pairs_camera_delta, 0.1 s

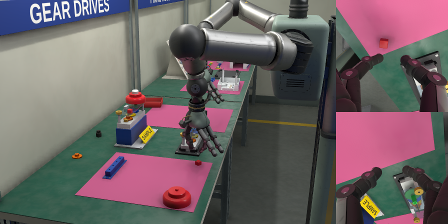R 149 -57 1774, 1 95 31, 84 16 -52, 34, tips 0 -27 145, 23 100 131, 0 25 147, -23 102 129. L 105 130 1429, 1 95 32, -72 -22 66, 28, tips 0 24 145, 23 -103 129, 0 -22 147, -23 -99 132. Base. Camera 642, -1 -95 -32

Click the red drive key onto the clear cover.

R: position x=+0 y=-17 z=+49 rotation rx=+0.2 ry=-1.9 rz=-0.4 grip=-1 thumb thumb_x=+0 thumb_y=+0 thumb_z=-1 index index_x=+0 index_y=+3 index_z=-2 middle middle_x=+0 middle_y=+0 middle_z=-1 ring ring_x=+0 ring_y=-1 ring_z=+0 | L: position x=+7 y=+18 z=-13 rotation rx=-0.2 ry=+3.5 rz=+1.2 grip=+1 thumb thumb_x=+0 thumb_y=+0 thumb_z=+0 index index_x=+0 index_y=+0 index_z=+0 middle middle_x=+0 middle_y=+0 middle_z=+0 ring ring_x=+0 ring_y=-4 ring_z=-4 | base forward=+0 left=+0 turn_left=+0.0
